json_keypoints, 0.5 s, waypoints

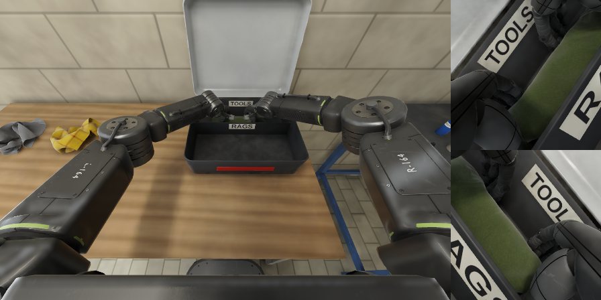R 699 -111 25, 5 1 -100, 96 28 5, 58, tips 12 4 104, 18 74 105, 3 75 105, -11 75 102, -23 76 91. L 700 5 25, 5 -1 -100, -94 34 -5, 57, tips 13 -4 105, 18 -74 105, 3 -74 106, -11 -74 102, -23 -76 91. Base. Head 0 52. Camera 131 -1 548, 61 0 -79, 0 -100 0
{"right": {"points": [692.5, -112.6, 144.6, 661.6, -121.7, 22.6, 736.0, -99.9, 26.9], "thumb": [12.4, 4.3, 104.3], "index": [17.9, 74.4, 105.4], "middle": [3.5, 74.7, 105.2], "ring": [-10.6, 75.3, 102.4], "little": [-22.8, 76.0, 91.0]}, "left": {"points": [693.9, 5.9, 145.2, 663.4, 17.8, 23.5, 735.8, -8.7, 27.3], "thumb": [12.7, -4.3, 104.7], "index": [17.6, -74.2, 105.4], "middle": [3.1, -74.2, 105.5], "ring": [-10.9, -74.4, 102.5], "little": [-23.0, -76.5, 91.2]}, "base": [0.0, 0.0, 0.000], "head": [0.000, 0.907]}

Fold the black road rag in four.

{"right": {"points": [692.3, -112.3, 157.4, 661.3, -121.8, 35.5, 736.0, -99.7, 39.8], "thumb": [12.6, 3.5, 104.3], "index": [17.9, 74.1, 105.4], "middle": [3.5, 75.0, 105.3], "ring": [-10.5, 75.5, 102.4], "little": [-22.8, 76.0, 90.9]}, "left": {"points": [693.7, 7.1, 156.9, 663.1, 19.1, 35.2, 735.9, -7.5, 38.9], "thumb": [12.7, -4.9, 104.7], "index": [17.6, -73.9, 105.4], "middle": [3.1, -73.9, 105.6], "ring": [-10.9, -74.6, 102.5], "little": [-23.0, -76.1, 91.4]}}
